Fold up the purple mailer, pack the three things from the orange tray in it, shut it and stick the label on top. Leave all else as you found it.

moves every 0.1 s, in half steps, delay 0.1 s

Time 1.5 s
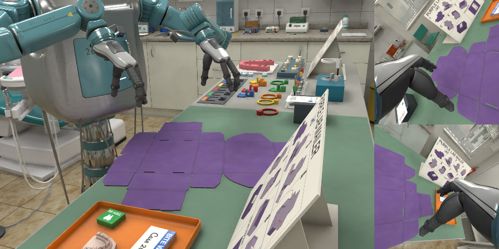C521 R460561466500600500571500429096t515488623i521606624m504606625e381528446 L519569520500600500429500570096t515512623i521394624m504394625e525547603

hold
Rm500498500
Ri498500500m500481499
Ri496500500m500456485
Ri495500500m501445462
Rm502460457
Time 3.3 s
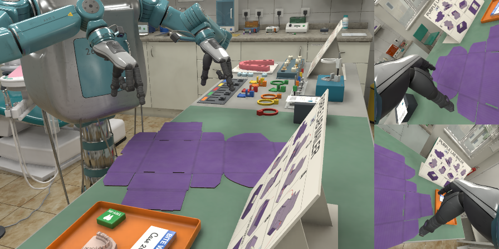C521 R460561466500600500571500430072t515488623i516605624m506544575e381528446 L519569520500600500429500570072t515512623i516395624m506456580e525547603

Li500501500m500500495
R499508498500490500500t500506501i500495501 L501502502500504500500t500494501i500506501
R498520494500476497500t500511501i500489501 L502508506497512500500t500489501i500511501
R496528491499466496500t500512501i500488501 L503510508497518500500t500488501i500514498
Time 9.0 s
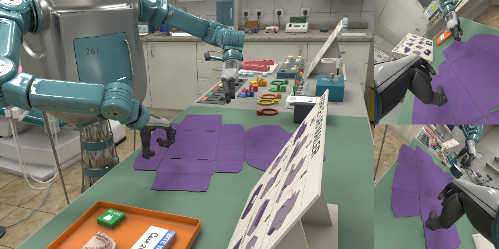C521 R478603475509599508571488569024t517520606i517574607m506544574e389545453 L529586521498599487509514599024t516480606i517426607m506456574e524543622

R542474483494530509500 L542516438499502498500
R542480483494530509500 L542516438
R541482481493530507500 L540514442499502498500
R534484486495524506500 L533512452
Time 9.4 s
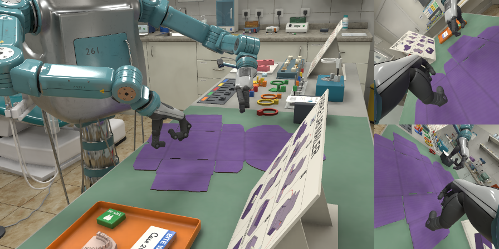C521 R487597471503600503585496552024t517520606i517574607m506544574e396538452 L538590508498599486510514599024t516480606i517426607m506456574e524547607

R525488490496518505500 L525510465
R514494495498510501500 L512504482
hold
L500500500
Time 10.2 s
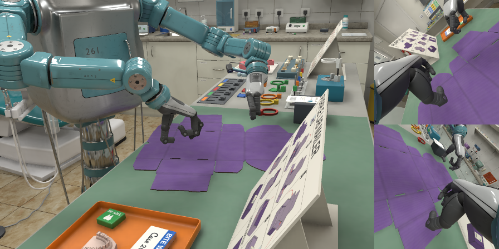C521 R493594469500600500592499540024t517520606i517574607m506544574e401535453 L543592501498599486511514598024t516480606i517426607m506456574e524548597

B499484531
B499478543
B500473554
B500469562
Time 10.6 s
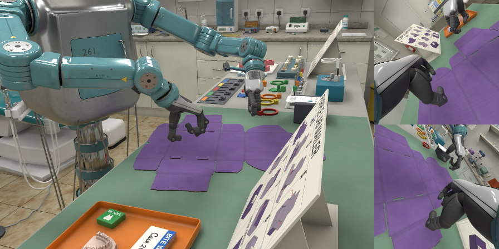C521 R497594473500600500587499550024t517520606i517574607m506544574e406535448 L544592511500599486500514599024t516480606i517426607m506456574e516548603

B500466568
B501464572
B501464574
B501464572
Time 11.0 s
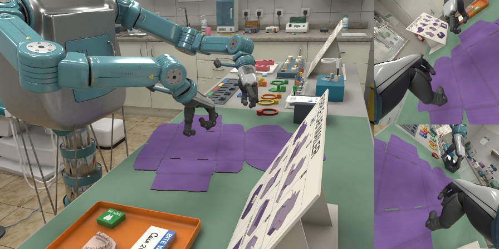C521 R506594484500600500574499567024t517520606i517574607m506544574e422535440 L544592530503599486479514597024t516480606i517426607m506456574e497548614

B500466569
B500469563
B500473555
B500478546
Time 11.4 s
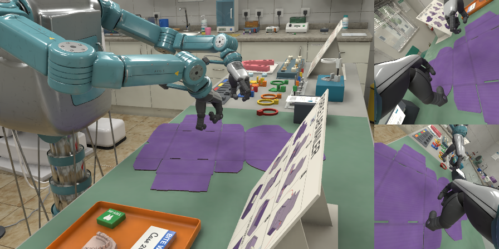C521 R512594495500600501559499581024t517520606i517574607m506544574e440535435 L539592548506599487459514590024t516480606i517426607m506456574e476548622

B500483535
B500489522
B500496509
hold
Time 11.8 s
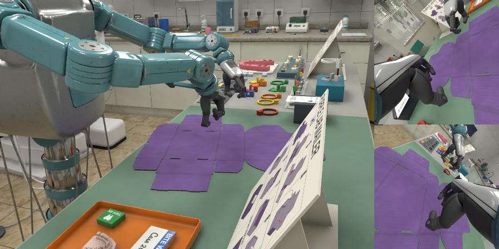C521 R514594501500600501551499586024t517520606i517574607m506544574e449535434 L536592556507599488451514586024t516480606i517426607m506456574e464548623

hold
hold
hold
hold
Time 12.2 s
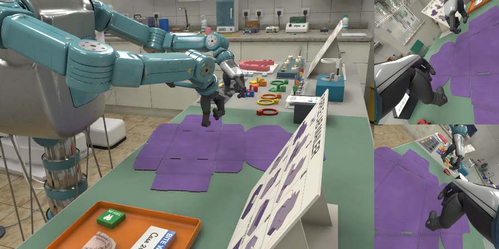C521 R514594501500600501551499586024t517520606i517574607m506544574e449535434 L536592557507599488451514586024t516480606i517426607m506456574e464548624

hold
hold
Le496514491
Le490530483
Le488536476
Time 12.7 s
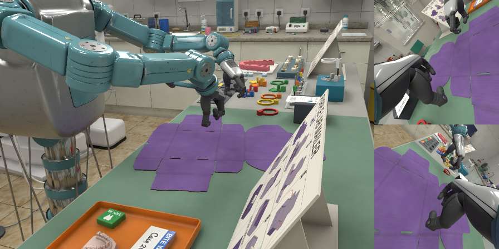C521 R514594501500600501551499586024t517520606i517574607m506544574e449535434 L536592557507599488451514586024t516480606i517426607m506456574e464549623

Le488536472
Le490536468
L500500500e490534465
Le489532464
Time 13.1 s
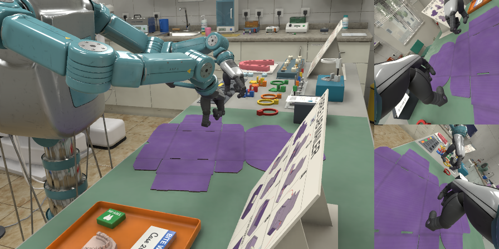C521 R514594501500600501551499586024t517520606i517574607m506544574e449535434 L536592557507599487451514586024t516480606i517426607m506456574e461556617

hold
hold
hold
hold
Re495520503
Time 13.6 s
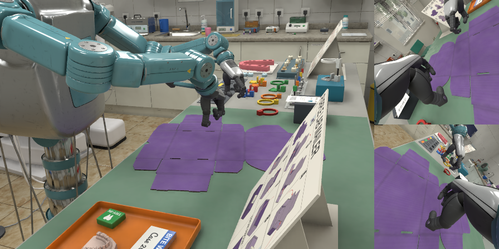C521 R514594501500600501551499586024t517520606i517574607m506544574e449535434 L536592557507599488451514586024t516480606i517426607m506456574e460560612

Re489540508
Re486550515
R500500500e484550519
Re485550523
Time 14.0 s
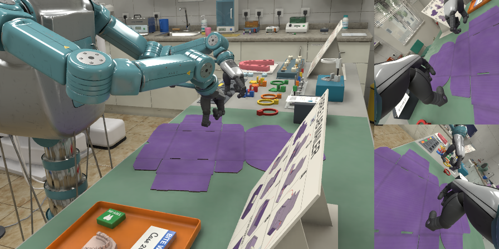C521 R514594501500600501551499586024t517520606i517574607m506544574e447542436 L536592557507599488451514586024t516480606i517426607m506456574e460560612

Re485548528
Re485548530
Re487546534
Re488542538
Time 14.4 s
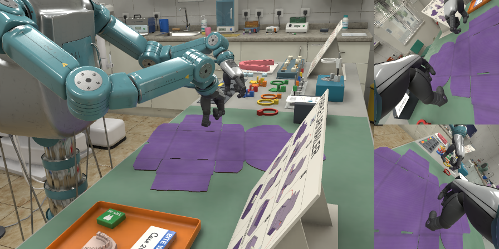C521 R514594501500600501551499586024t517520606i517574607m506544574e444553441 L536592557507599488451514586024t516480606i517426607m506456574e460560612

Re487538544
Re488534542
hold
hold
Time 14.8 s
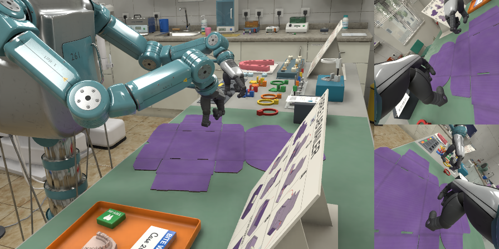C521 R514594501500600501551499586024t517520606i517574607m506544574e441561450 L536592557507599488451514586024t516480606i517426607m506456574e460560612

hold
hold
R525538497 L500540503
R548576495 L501578504
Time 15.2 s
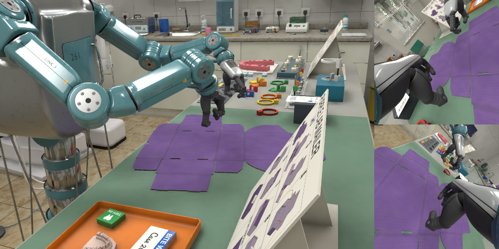C521 R515595501500600501551499586024t517520606i517574607m506544574e441562451 L537592557507599488451514586024t516480606i517426607m506456574e460560612

R549594497497498500500 L501596504500498500500
R538592498 L502588503
R520574498 L500566503
R507548500 L498538501502500499500
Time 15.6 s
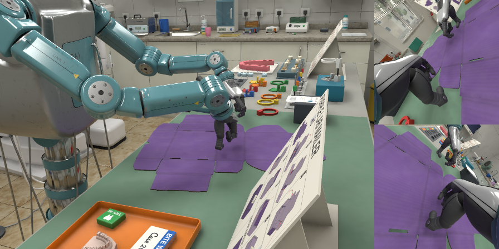C521 R524614500499600500550501587024t517520606i517574607m506544574e446559459 L537611557507599487450514586024t516480606i517426607m506456574e457565609

R503524500 L500518500
hold
hold
Ri500501502
Ri499501502
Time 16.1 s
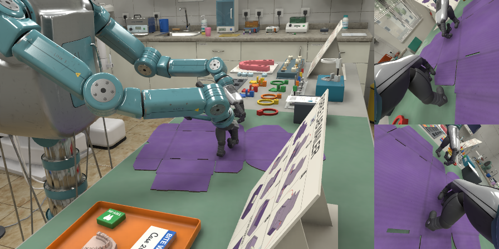C521 R524617500501600500550500587024t517520606i517573606m506544574e447558462 L536615557507599488450514586024t516480606i517426607m506456574e457565608

hold
Rt499501501i499502502
L503500500
Ri499503502
Ri499503502
hold
R499510498
R499512498i499504502 L500506497501500502500
R499514498 L501516494
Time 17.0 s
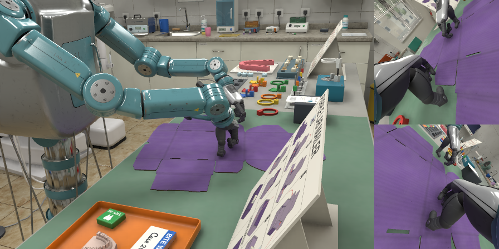C521 R524617500501600500550500587023t516520606i517573607m506544574e447559462 L537615558507599488450514586024t516480606i517426607m506456574e457565608

L501518492502500503500
Rt499499501i499504503 L500512490
L500504490500500500500
R499516498i499505503 L501500487498500497500
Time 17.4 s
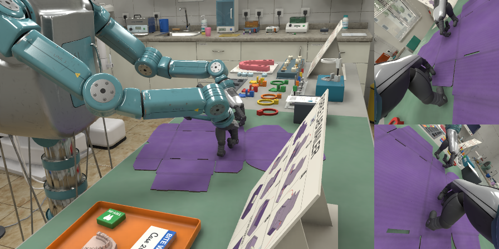C521 R524617500501600500550500587023t516520606i517573607m506544574e447559462 L536617556506599489450512586024t516480606i517426607m506456574e457565606

L500498490491500494500
L500496493480500489500
L499494496472500485500
Ri498506503 L498492497468500483500t503498499
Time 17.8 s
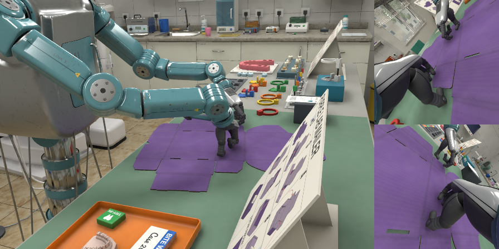C521 R525617500501600500550499587023t516520606i517573607m506544574e447559462 L536616555512597480451523584025t514481607i517426607m506456574e455567607

Rt499500500 L499490498467500481500
L499490498468500483500
Ri498507503 L499488496472500485500t504498499
L500486493480500489500t504498499
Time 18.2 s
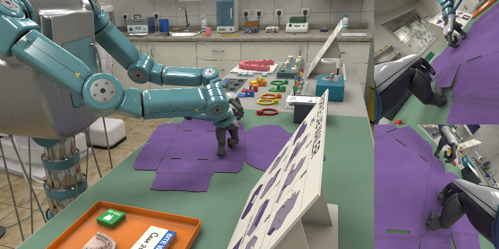C521 R525617500501600500550499587023t516520606i517573607m506544574e447559462 L536613555524588460456547577025t515481606i517426607m506456574e449572608

L499480488487500492500t504497499
L498472484489500495500
Ri498508503 L497476482
Rt500499500 L498490487
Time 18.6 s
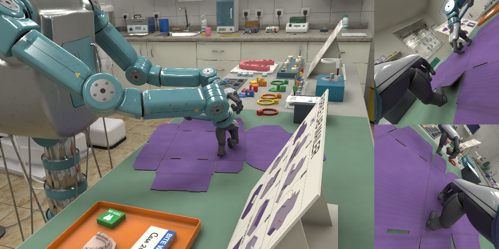C521 R525617500501600500550499587023t516520606i517573607m506544574e447559462 L536608554528583452458555572024t516480606i517426607m506456574e447573608

Rt500499501 Lt503498500
hold
Ri498508504 Lt503499501
L501498487
L499484478
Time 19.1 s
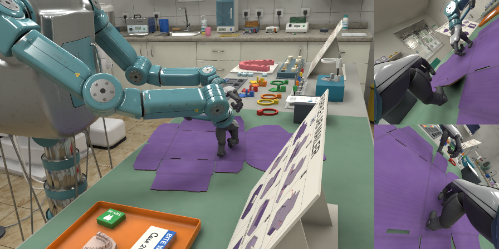C521 R525617500501600500550499587023t516520606i516574607m506544574e447559462 L536607554528583452458556572023t516479605i517426607m506456574e446573608

Ri498508504 L499472467
Rt501499501 L497470461t503500502
L495476455t502500502
L494482450
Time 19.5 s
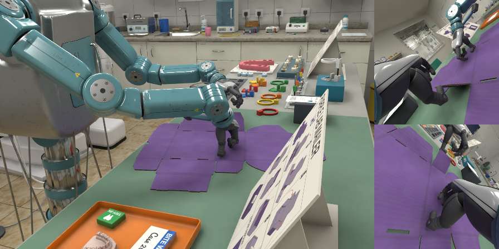C521 R525617500501600500550499587023t516520606i516574607m506544574e447559462 L536601549528583452458556572023t518479605i517426607m506456574e447573608

L494492443t501501502
L493506439t500502502
R499516498 L492518437499500498500t499503502
Rt501498501 L493524441495500496500t499502501
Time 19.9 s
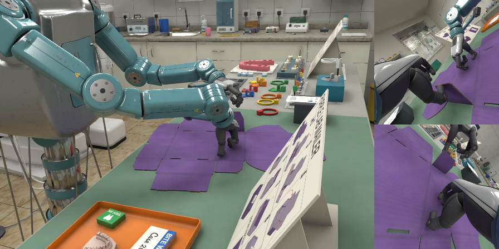C521 R525617500501600500550499587023t516520606i516574607m506544574e447559462 L534598538528583452458555572023t518479607i517426607m506456574e447574604

Rt502498501 L493532446492500496500
Rt502498500 L495534452491500494500t499501500e495506469
L495534462491500494500t499501499e495504476
L496534473492500496500
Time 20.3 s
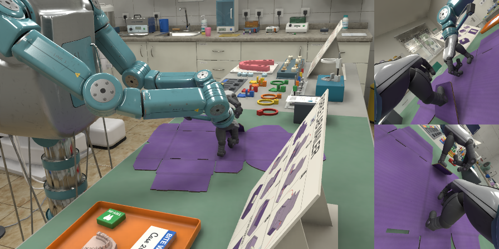C521 R525617500501600500550499587024t517520606i516574607m506544574e447558462 L533604526530580448460560569025t517481608i517426607m506456574e446576596

L498528484493500497500t500500499
hold
L505488511505500504500e507494524
Rt501500500 L508460536517500510500e521480561
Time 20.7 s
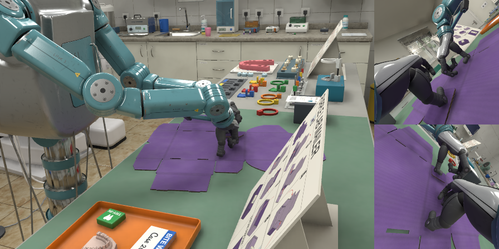C521 R525617500501600501550499587025t518519606i516574607m506544574e447558462 L532608522532577445462564566025t516481607i517426607m506456574e445577592

L514446554522500514500
L513458560521500512500t500499500
L513476560517500510500
L513480560517500510500
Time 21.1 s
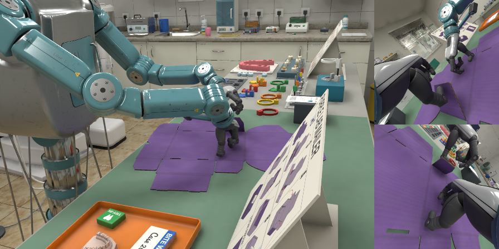C521 R525617500501600501550499587025t518519606i516574607m506544574e447558462 L533600532526586456457551575025t516481606i517426607m506456574e450572605

R488502501t500501501 L488484555516502508500
R471476504 L446494548516504508500
R444466508t499501500 L412500542514506510500
R422474511t498500500i500497499 L401498540513508508500
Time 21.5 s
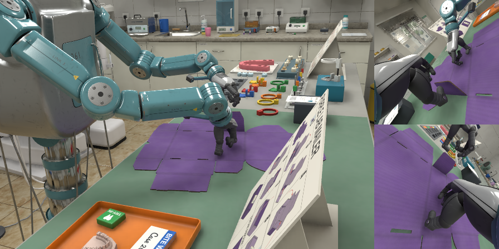C521 R522615500501600500550500587027t518520607i515580611m506544574e444561459 L529597544520592466455539580024t516480606i517426607m506456574e449569615

R406492513i501493497 L401500540515510507500
R404500514501500502500t499500500 L402502542515508507500
R404500514 L402502542513508508500
R404500514 L401500540514508510500
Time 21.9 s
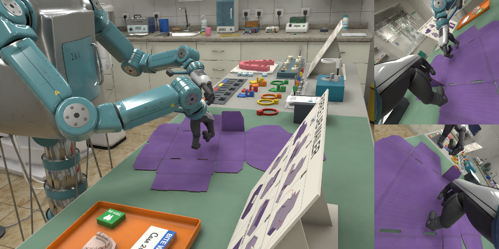C521 R504612503501600500550500587025t517520607i516575609m506544574e430571450 L508597553514596476458528586024t516480606i517426607m506456574e438568630

R404500514i500499499 L405508538514508510500
R406500513 L409520538513508508500
R410506512e435522485 L430544530509506506500
R418518512e437520491 L464576515505504504500
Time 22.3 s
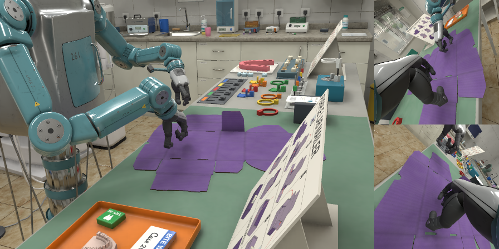C521 R483612506501600500550500587024t516520607i516574607m506544574e416576444 L487599562507599485461517591024t516480606i517426607m506456574e427563642

R443530509 L489584505
R473538504 L500564500
R493532500 L502536499
R500516500
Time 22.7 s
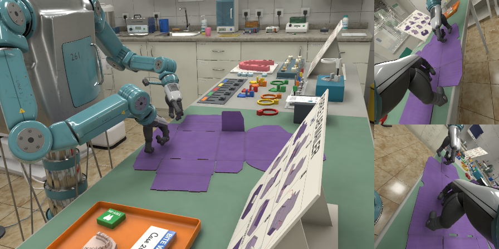C521 R471617508501600500550500586024t516520607i516574607m506544574e405580442 L483614564505599487463514592024t516480606i517426607m506456574e421565642

hold
hold
R499514498i500501502 L500508497503500500500
L500514493504500502500
